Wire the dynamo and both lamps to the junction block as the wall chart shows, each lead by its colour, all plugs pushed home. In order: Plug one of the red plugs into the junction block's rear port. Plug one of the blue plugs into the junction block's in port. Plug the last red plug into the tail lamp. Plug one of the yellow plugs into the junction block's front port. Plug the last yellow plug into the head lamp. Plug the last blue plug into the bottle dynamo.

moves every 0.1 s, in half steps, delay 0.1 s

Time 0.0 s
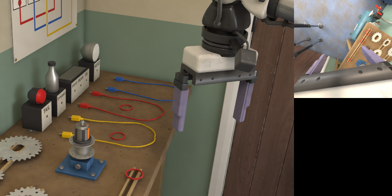C525 R537587407500600500410500457110e614547363

hold
B504499495
B516496483
B531493466
B545489450
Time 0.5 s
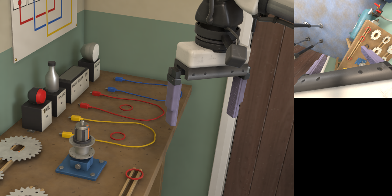C525 R532587412499600500408499460110e610547364

B553486440
B557484436
B556485438
B550487444
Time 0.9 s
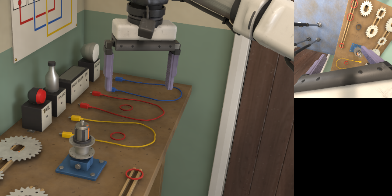C525 R503587443500600500403500476110e574547381

B539490456
B524493471
B509497488
hold
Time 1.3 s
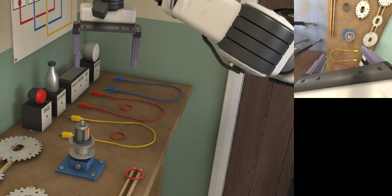C525 R487588467500600500401500488110e548547400

hold
hold
hold
hold
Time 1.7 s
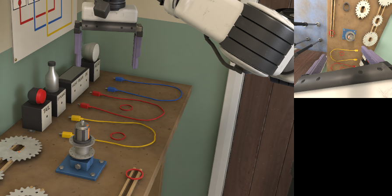C525 R488587466500600500401500487110e548547400

hold
R496514531497518501460
R490530564493536500460
R487542586490546500460
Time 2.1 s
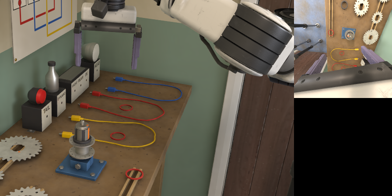C525 R488589470500600499400499496110e546547401

R487544593490550500500
R486544597491554503500
R485546599491556503460
R485546599489554505460
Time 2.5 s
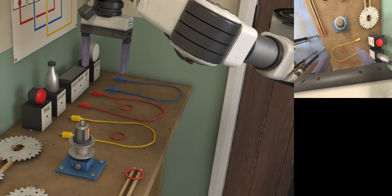C525 R485599490497600492406500533077e530549413

R485546599491554506468
R485544599493554507500
R483546598493554507500
R482546600494554508500
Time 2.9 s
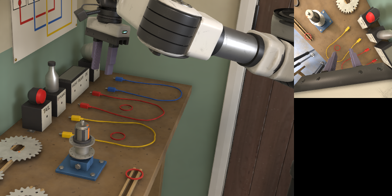C525 R481608510489599488426500567038e516552429

R482546600494556508500
R484544601496556509500
R484544601495554511500
R483544602496554512500
